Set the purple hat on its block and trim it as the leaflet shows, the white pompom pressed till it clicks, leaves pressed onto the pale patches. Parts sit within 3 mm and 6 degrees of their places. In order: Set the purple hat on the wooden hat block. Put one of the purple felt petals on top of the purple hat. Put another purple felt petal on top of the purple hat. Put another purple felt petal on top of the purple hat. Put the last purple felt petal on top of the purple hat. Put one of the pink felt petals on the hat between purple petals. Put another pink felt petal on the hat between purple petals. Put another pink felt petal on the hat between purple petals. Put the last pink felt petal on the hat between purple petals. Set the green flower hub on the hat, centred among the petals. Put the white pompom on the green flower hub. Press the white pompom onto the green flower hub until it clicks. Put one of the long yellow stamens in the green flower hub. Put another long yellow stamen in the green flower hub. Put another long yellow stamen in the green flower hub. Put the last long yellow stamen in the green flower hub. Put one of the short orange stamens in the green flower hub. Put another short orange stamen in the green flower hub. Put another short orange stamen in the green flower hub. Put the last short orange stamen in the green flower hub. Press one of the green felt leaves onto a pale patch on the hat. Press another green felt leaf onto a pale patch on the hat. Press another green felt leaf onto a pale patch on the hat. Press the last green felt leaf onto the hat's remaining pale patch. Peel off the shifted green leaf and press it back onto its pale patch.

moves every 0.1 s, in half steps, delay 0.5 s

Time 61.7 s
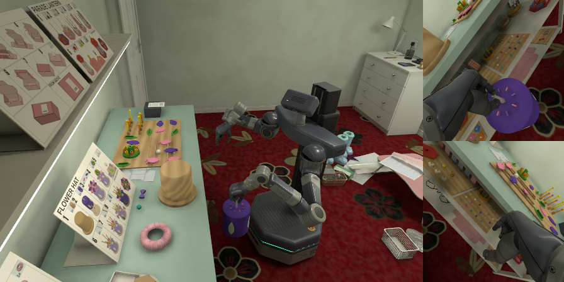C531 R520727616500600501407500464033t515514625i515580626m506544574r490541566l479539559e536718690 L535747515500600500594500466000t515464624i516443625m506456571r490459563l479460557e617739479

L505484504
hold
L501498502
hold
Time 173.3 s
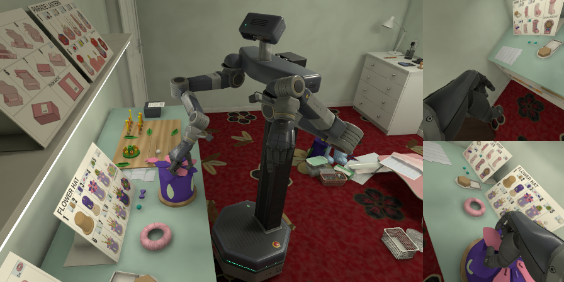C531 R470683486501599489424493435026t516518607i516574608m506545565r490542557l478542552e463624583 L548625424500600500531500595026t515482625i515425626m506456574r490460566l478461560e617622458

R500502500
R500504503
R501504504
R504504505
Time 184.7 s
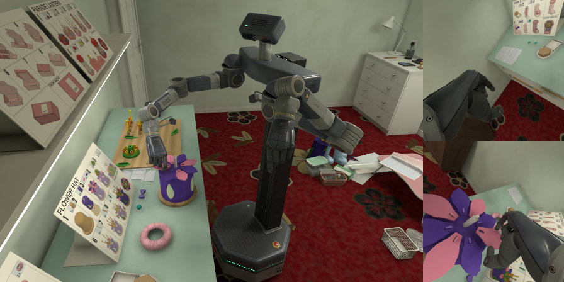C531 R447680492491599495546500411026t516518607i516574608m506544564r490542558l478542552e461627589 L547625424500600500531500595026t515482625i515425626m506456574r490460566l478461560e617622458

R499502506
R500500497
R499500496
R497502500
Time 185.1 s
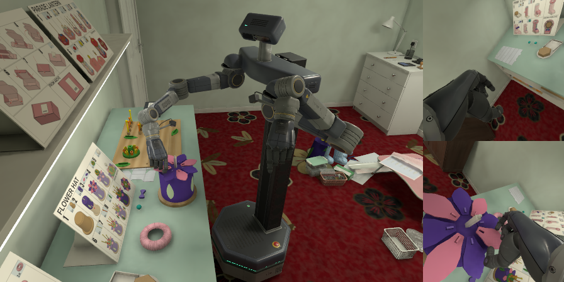C531 R447683492493600496547500412026t516518607i516574608m506544564r490542558l478542552e461628588 L547625424500600500531500595026t515482625i515425626m506456574r490460566l478461560e617622458

R498504504
R502504506
R502502503
R503504500
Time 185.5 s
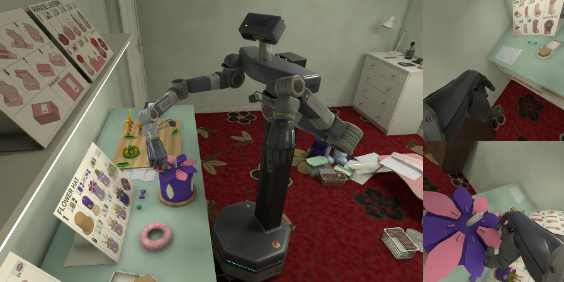C531 R447683492493600496547500411026t516518607i516574608m506544564r490542558l478542552e462629588 L547625424500600500531500595026t515482625i515425626m506456574r490460566l478461560e617622458

R503504500
R502504503
hold
hold
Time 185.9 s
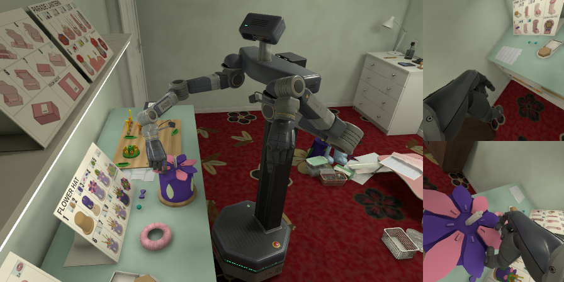C531 R446684492493600496546500411026t516518607i516574608m506544564r490542558l478542552e462629588 L547625424500600500531500595026t515482625i515425626m506456574r490460566l478461560e617622458

hold
R502496503t500502500i501497499
Rt500499500i500499500
R501494504t499498500i500502500
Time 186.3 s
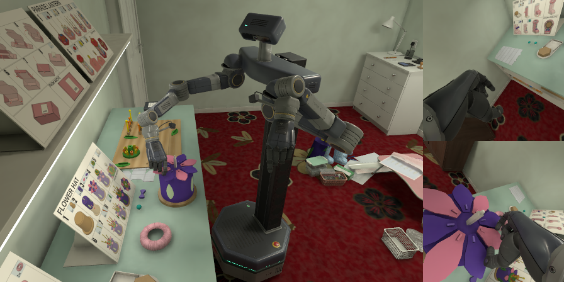C531 R446686492493600496546500411026t516518607i516574608m506544564r490542558l478542552e462630588 L547625424500600500531500595026t515482625i515425626m506456574r490460566l478461560e617622458

R501492504t499497501i499503500
R502484503i499505500m500500501r500500501l500500501
R502472506t500499500m500499505r500500503
R493446520i500502500m500500506r500499504l501497503e492470513
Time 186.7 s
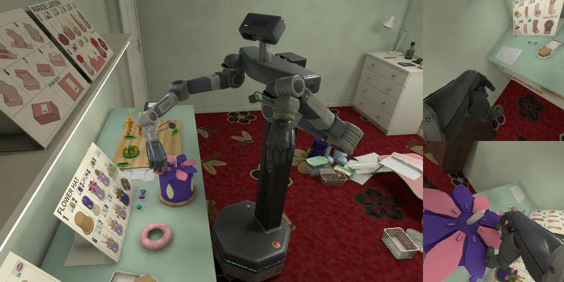C531 R446685492493600496546500411026t516518607i517574608m506544564r490542558l478542552e462630588 L547625424500600500531500595026t515482625i515425626m506456574r490460566l478461560e617622458

R484428532m500500506l500499503e489458518
R488448524m500500505l500499502
Rm500500504r500500502l500500502
hold
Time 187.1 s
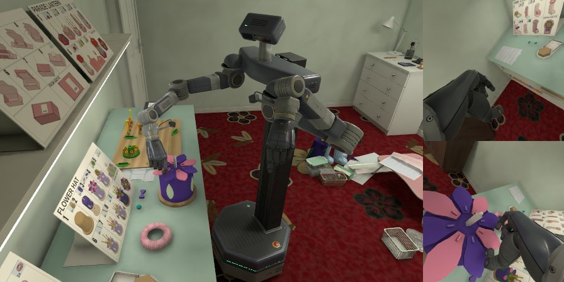C531 R447683492493600496547500412031t515515608i516578608m506544565r490542558l478542552e461629588 L547625424500600500531500595026t515482625i515425626m506456574r490460566l478461560e617622458

R501500502r500500502l500500502
Rr500500502
Rt501498504i499503505
Rt503491512i499511513r500499501
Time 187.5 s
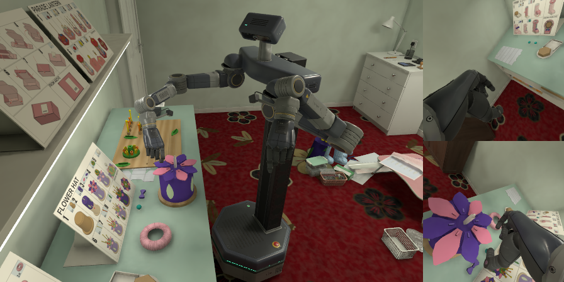C531 R444672496493600496546500411031t515515607i516579608m506544572r490541562l478540555e460622592 L548625424500600500531500595026t515482625i515425626m506456574r490460566l478461560e617622458

Rt501482515i499520515r500499501l501500501
Rt497477511i500521509l501499502
Rt499483505r500500501
Rt500491500i501505500
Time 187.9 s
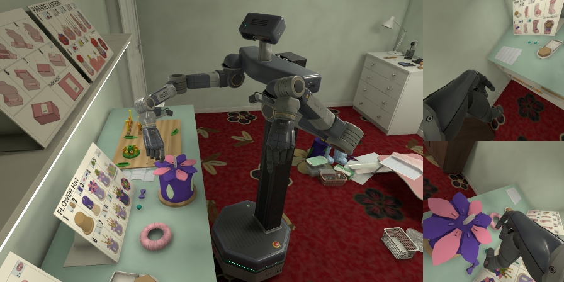C531 R444672496493600496547500411032t515515608i516580609m506544574r490541564l478540558e460622592 L547625424500600500531500595026t515482625i515425626m506456574r490460566l478461560e617622458

Rt500497499
hold
R499498508500502500500t499504501i500496501
R484500532500512500500t500513501i500489501
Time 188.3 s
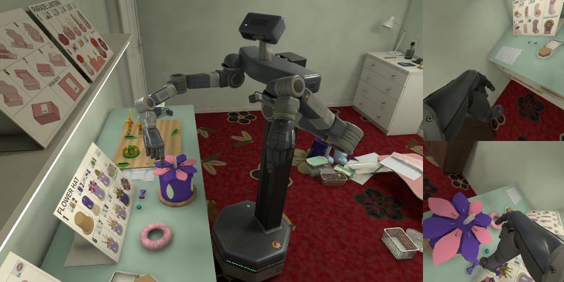C531 R444672496493600496546500411068t515491624i515604624m506544574r491540566l479539559e460622592 L547625424500600500531500595026t515482625i515425626m506456574r490460566l478461560e617622458

R464504559502522499500t500516501i500488501
R445510587500534497500t500512500i500486500e483496582
R435516605500542497500t500511500i500487500
R432518610500544497500t500514500i500487500
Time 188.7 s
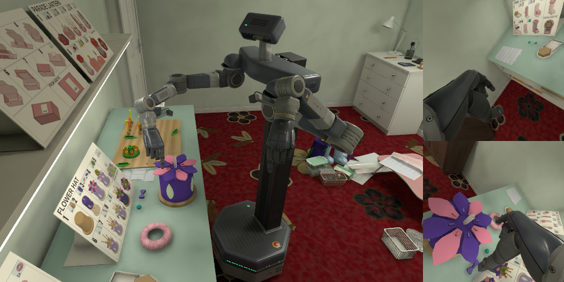C531 R444672496493600496546500411071t515488623i515605624m506544574r491540566l479539560e460622592 L547625424500600500531500595026t515482625i515425626m506456574r490460566l478461560e617622458

R433522609499544496500t500514500i500487500e504506594
R432528607499546496500t500502500i500498500e509504583
R432532607500546497500t500504500i500494500m500500498r500501498l500500498e512506573
R432534607500544497500t500502500m500500501r499500500l500501500e516504570
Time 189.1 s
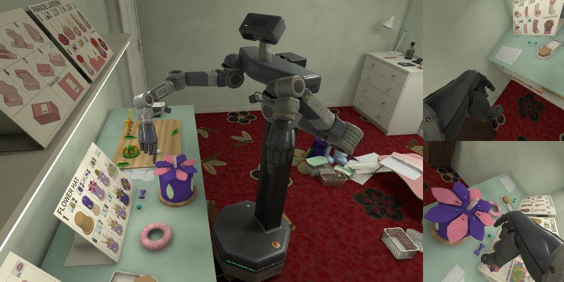C531 R432674514493600499523500403045t515506624i515587625m506544574r491540566l479539560e456622611 L547625424500600500531500595026t515482625i515425626m506456574r490460566l478461560e617622458

R432534607500544497500m500500501l500500501e518508559
R434534606499544498500t500501500i500499500r500500501l500500501e516510553
R434540606499544498500t500505499i500495499m500500499r500500499l500500499e519514546
R435544605500544497500t500502500i499500500m500499500r500500501l501500500e515518534
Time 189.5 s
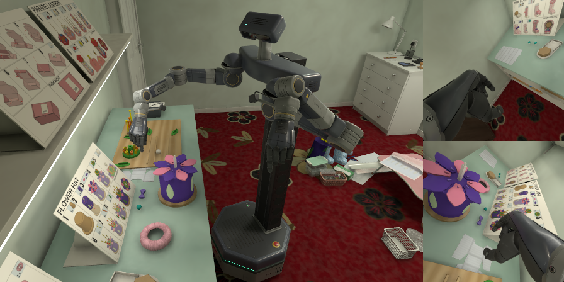C531 R416681538496600500488500401030t515516625i515578625m506544574r491540566l479539559e458623630 L548625424500600500531500595026t515482625i515425626m506456574r490460566l478461560e618622458

R437542601499544498500t500504500i500497500m500500499r500500499e511514525
R448542585499538498500t500499500i500502500m500500501r500500501l500500501e510518517
R460532564500528500500i500501500e505514506
R479516535500514500500
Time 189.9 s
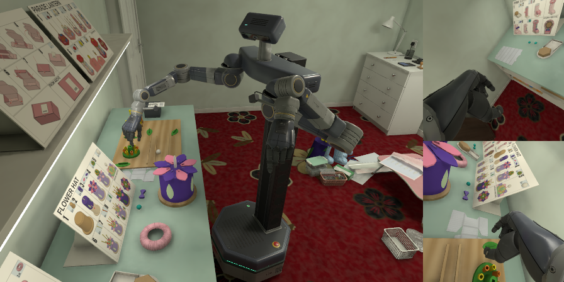C531 R401689561499600500455500411024t515519624i515573625m506544574r490540566l479539559e462626643 L547625424500600500531500595026t515482625i515425626m506456574r490460566l478461560e617622458

R495504511
hold
hold
hold
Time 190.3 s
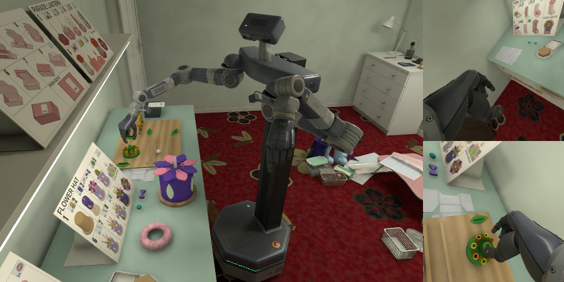C531 R389698580500600500431500427022t515521624i515572625m506543574r490540566l479539560e464629647 L547625424500600500531500595026t515482625i515425626m506456574r490460566l478461560e617622458

hold
hold
hold
hold
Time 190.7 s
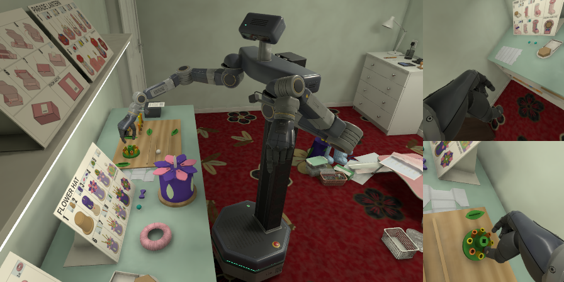C531 R388699581500600500430500428023t515520624i515573625m506543575r490540566l478539560e465630647 L547625424500600500531500595026t515482625i515425626m506456574r490460566l478461560e617622458

R502498499
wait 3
R502516503
R501532502
R501536502
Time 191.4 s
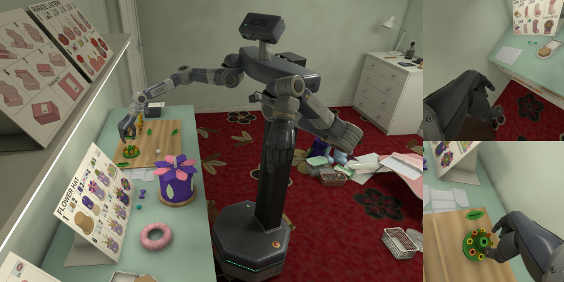C531 R388699580500600500430500428023t515520624i515573625m506543575r490540566l478539560e465630647 L547625424500600500531500595026t515482625i515425626m506456574r490460566l478461560e617622458

R501532502
R501530502500500503500
R501526502t500504500i500497500
R501514502i500496500
Rt500504500
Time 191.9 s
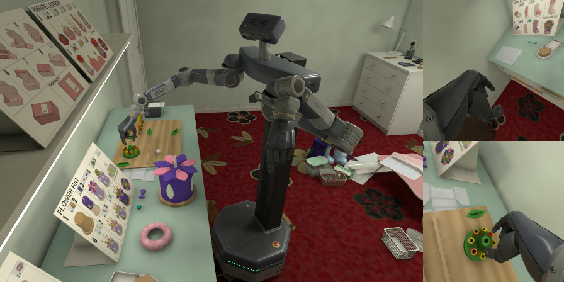C531 R388703581501600500430500428023t515520624i515573625m506543575r490540566l478539560e465634646 L547625424500600500531500595026t515482625i515425626m506456574r490460566l478461560e617622458

Rt500504500i500496500
Ri500496500
Rt500503500i500496500
Rt500501500i500499500
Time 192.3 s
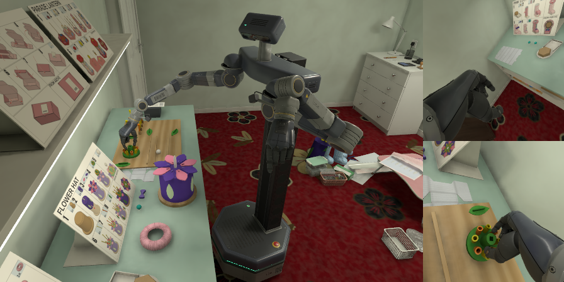C531 R388710581500600500430500428022t515521624i515572625m506543575r490540566l478539560e465637646 L547625424500600500531500595026t515482625i515425626m506456574r490460566l478461560e617622458

Rt500503499i500497499m500500499r500500499l501500499
Rt500508498i501492498m500500497r500500497l501500497
Rt500510497i501490497
Rm500500497r500500497l501500497
R503488500t501510498i501490498m500500497r500500497l501500497e497486500
R504474499m500500497r500500497
R513456491m500500497r500500497l500500498
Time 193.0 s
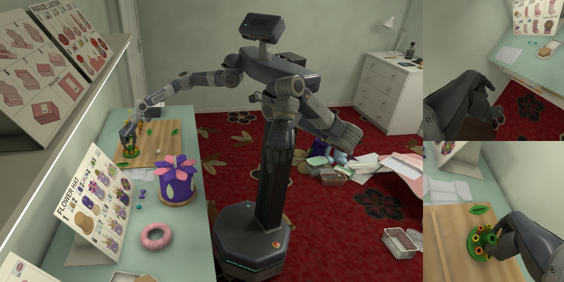C531 R388710581500600500430499428014t515527624i515567625m506543574r490540566l479539559e465637645 L547625424500600500531500595026t515482625i515425626m506456574r490460566l478461560e617622458

R523440478m500500497r500500497l500500498
R542426456500498500500
R559420439m500500497r500501498l500501498e493426500
R567424429500498497500e492420486
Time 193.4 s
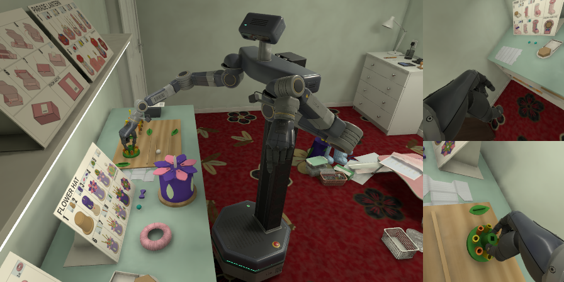C531 R388709580500600500430499428012t515527624i515566625m507544571r490540562l479539556e465636645 L547625424500600500531500595026t515482625i515425626m506456574r490460566l478461560e617622458

R570430424m500500497r500501498
R572434422500498500500
R573436424500496500500m500501498r499501499l500501499
R575438423e494444458
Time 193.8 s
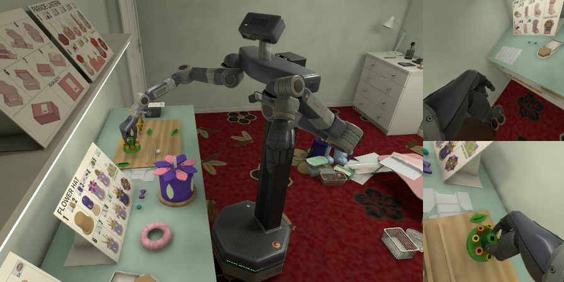C531 R395694573499600500431499428012t515528624i515566625m507544567r490540559l479539553e464622648 L547625424500600500531500595026t515482625i515425626m506456574r490460566l478461560e617622458

R575440420499498498500e494444452
R577444419r500502499e491472450
R577446419500498500500e489486448
R575448420e493476440
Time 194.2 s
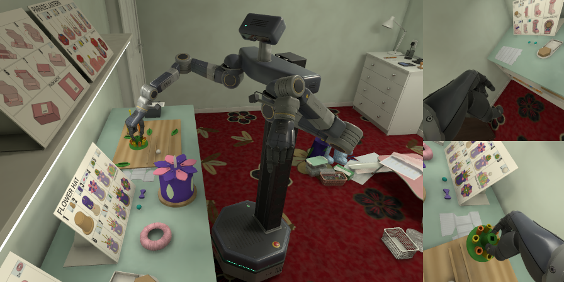C531 R410679556499600500432500427012t515528624i515566625m507544563r490541557l479540552e463607642 L547625424500600500531500595026t515482625i515425626m506456574r490460566l478461560e617622458

R577450419500496500500
R578452418e491496427
R580458416e495498422
R580466414499498498500e496510414
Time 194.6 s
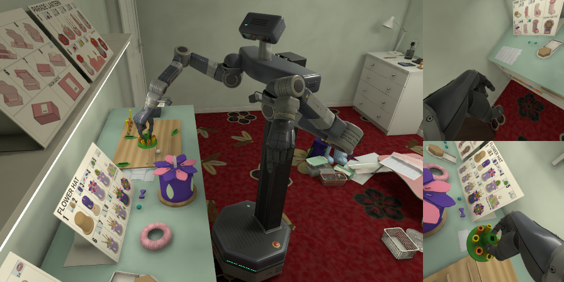C531 R425668540500600500433500426013t515528624i515566625m507545563r490542556l478541551e462600635 L548625424500600500531500595026t515482625i515425626m506456574r490460566l478461560e617622458

R577474416e501514410
R563498434500498500500e506510424
R547518456e507508445
R523516481
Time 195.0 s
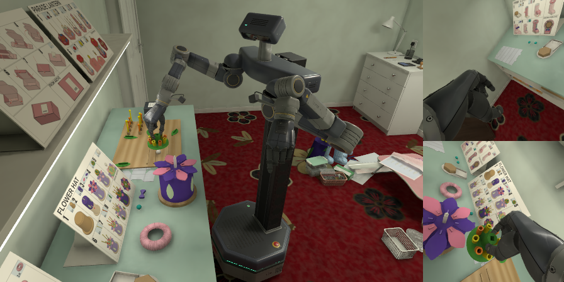C531 R445655519500600500435500424013t515528624i515566625m507545563r490543556l478541551e461595615 L548625424500600500531500595026t515482625i515425626m506456574r490460566l478461560e617622458

R506504498
hold
hold
hold
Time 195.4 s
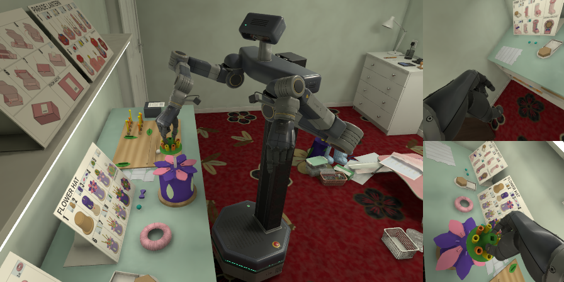C531 R460653501500600500436500423013t515528624i515566625m507545563r490543556l478541551e462598599 L548625424500600500531500595026t515482625i515425626m506456574r490460566l478461560e617622458

hold
R501516502498500501500
R501532502497500502500
R501534504
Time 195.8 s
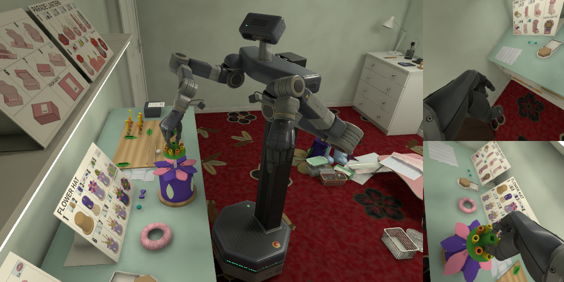C531 R462654500500600500436500423013t515528624i515566625m507545563r490543556l478541551e462598598 L547625424500600500531500595026t515482625i515425626m506456574r490460566l478461560e617622458

R501532504
R500530503
R501530502e498512494
R502530503e500508493
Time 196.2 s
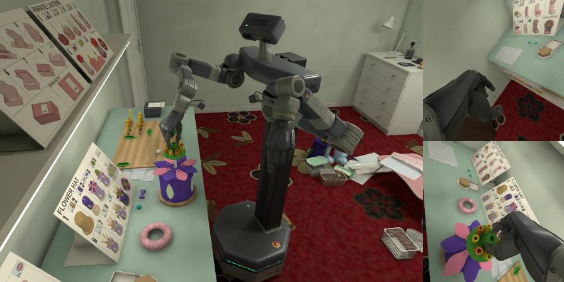C531 R462657500500600499436499423013t515528624i515566625m507545563r490543556l478541551e461600598 L548625424500600500531500595026t515482625i515425626m506456574r490460566l478461560e617622458

R502530503
R502532503
R501528502
R501516502
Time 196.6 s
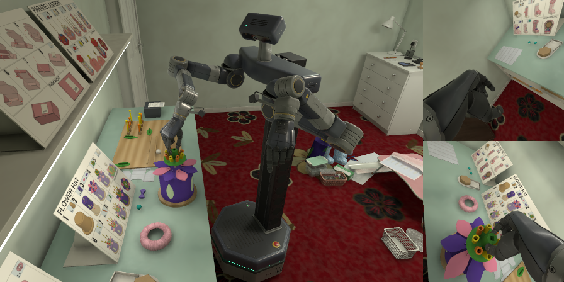C531 R461664500499600499436499423013t515528624i515566625m507545563r490543556l478541551e460603597 L547625424500600500531500595026t515482625i515425626m506456574r490460566l478461560e617622458

hold
hold
hold
Rt501507498i502493498
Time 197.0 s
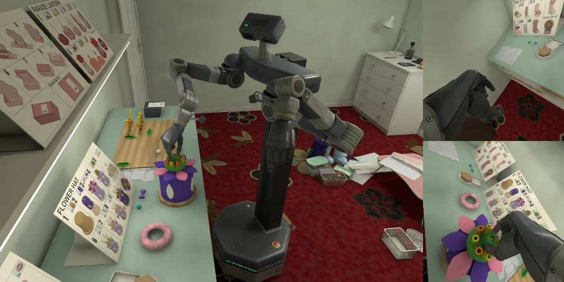C531 R462671500499600499436499423013t515528624i515566625m507545563r490543556l478541551e460606597 L548625424500600500531500595026t515482625i515425626m506456574r490460566l478461560e617622458

Rt500503499i500498499
Rt500499500i500501500
R502500503t500498500i500502500
Rt500497500i500503500
Rt500496500i500504500
Rt500496500i500505500m500499505r500498504l500500503
Rm500498507r500499504l500499503
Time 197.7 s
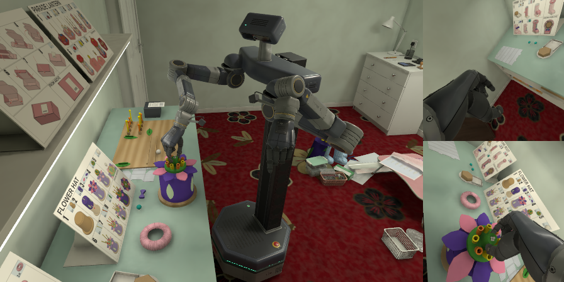C531 R462673500499600499436499423014t515526624i515567625m507545563r490543556l478541551e460607597 L547625424500600500531500595026t515482625i515425626m506456574r490460566l478461560e617622458

R500494503m500498508r500498507l501498506
R501474504m500500506
R499456508t500498500i500501500m499501504r500500504l500500503
R491462532m499501503r500500502l500500502e498478531
R478480561r500500502l500500502e494482559
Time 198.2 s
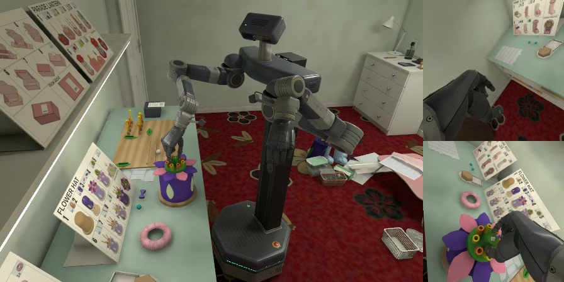C531 R462673500499600499436499423021t515522624i515572625m507543567r490541559l478541553e460607597 L547625424500600500531500595026t515482625i515425626m506456574r490460566l478461560e617622458

R465500588m500500501e492492588
R457520606r500500501e495502605
R454536610502500499500e500516604
R457546606e506522600
